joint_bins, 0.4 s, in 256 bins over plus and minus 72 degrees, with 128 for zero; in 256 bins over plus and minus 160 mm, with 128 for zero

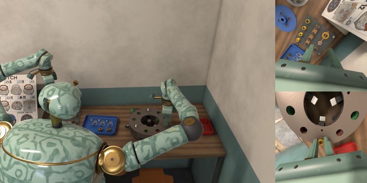R joints 144 59 -121 97 -108 109 -100, 537 -369 120, 0 0 -100, 99 12 0, 18. L joints 142 52 -102 103 -110 125 -40, 502 268 200, 1 0 -100, 73 68 0, 44. Torso joints 170. Base. Camera -512 -495 991, 81 22 -55, 27 -96 2

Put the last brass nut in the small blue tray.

131 127 128 126 128 132 125 0 128 128 128 128 128 128 128 102 128 128 128 128
